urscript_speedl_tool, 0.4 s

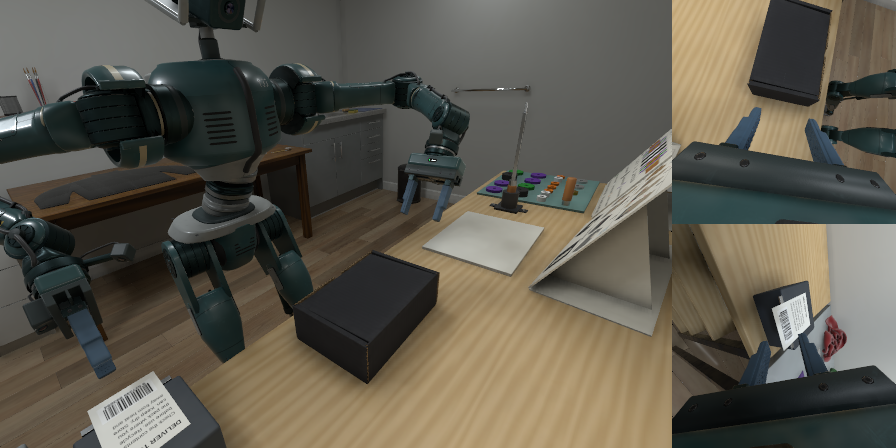R -322 317 306, 60 57 -55, 42 -82 -39, 40. L 166 265 629, -36 82 -43, -76 1 65, 62. Base. Camera 1224, -2 41 91, 100 5 0

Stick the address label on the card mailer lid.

speedl(in_tool([0.008, 0.004, 0.077, -0.01, 0.00, -0.01]), a=5) # right
rq_move(163) # right
speedl(in_tool([-0.001, -0.001, -0.001, 0.00, 0.00, 0.00]), a=5) # left
rq_move(110) # left
set_base([0.000, 0.000, 0.000])
